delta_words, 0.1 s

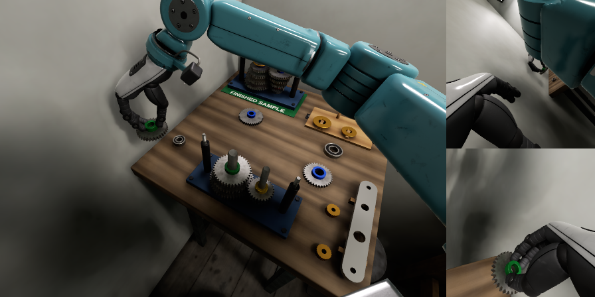R -151 292 318, 0 100 0, -100 0 -6, 17, tips 15 30 124, 24 62 125, 6 62 125. L -360 227 -130, 10 88 47, -20 48 -85, 96, tips 15 12 123, 21 -106 124, 4 -106 125. Base. Head -16 50. Camera 433, 0 76 65, 100 0 0

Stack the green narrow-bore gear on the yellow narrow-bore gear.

R right 32 up 36 near 15 ccw 3 close 15t502517494i498491497m499492497 L right 0 B500500500
